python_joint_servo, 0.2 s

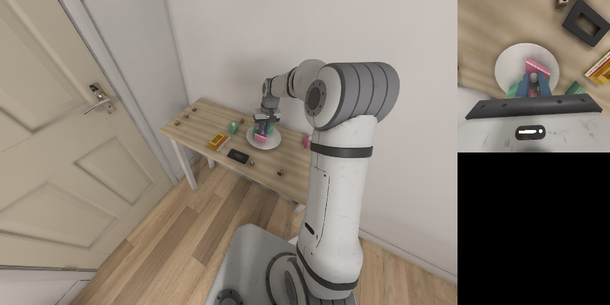R joints -29 32 90 0 57 -2, 567 285 885, 1 1 -100, -52 85 0, 18. Torso joints 383. Base. Camera -9 184 1408, 56 28 -78, 45 -89 0
arm.servo_j([-0.511, 0.559, 1.569, 0.001, 1.001, -0.040])
arm.gripper.move(0.018)
torso.move(0.383)
base.move(0.000, 0.000, 0.000)

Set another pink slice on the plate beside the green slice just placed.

arm.servo_j([-0.511, 0.567, 1.574, 0.001, 0.988, -0.041])
arm.gripper.move(0.016)
